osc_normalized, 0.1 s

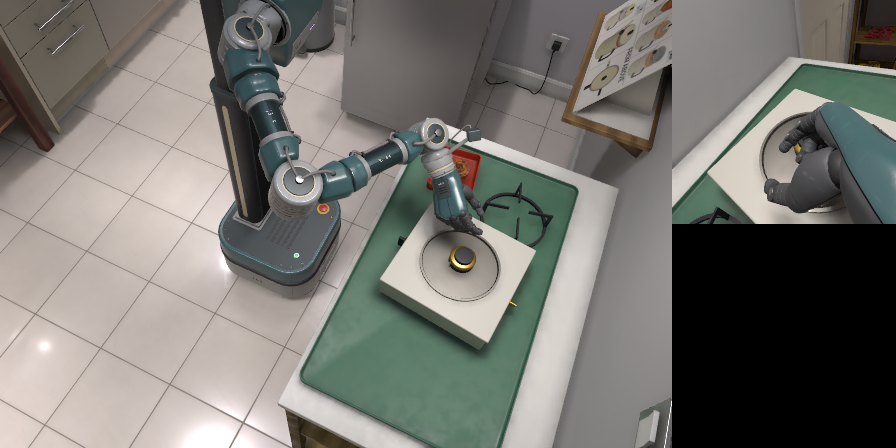R 649 -200 167, 69 17 -70, 24 -97 -1, 20, tips 15 23 125, 15 71 126, 7 44 74, -10 40 66, -22 39 60. Base. Camera 609 -937 1216, -20 48 -85, 90 43 3

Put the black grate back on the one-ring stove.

[0.023, 0.133, -0.043, -0.003, 0.032, -0.006, 0.66, 0.003, 0.010, -0.003, 0.003, -0.030, -0.006, 0.000, 0.000, 0.000, 0.000, 0.000, 0.000, 0.002, 0.003, -0.007, 0.000, 0.000, 0.000]
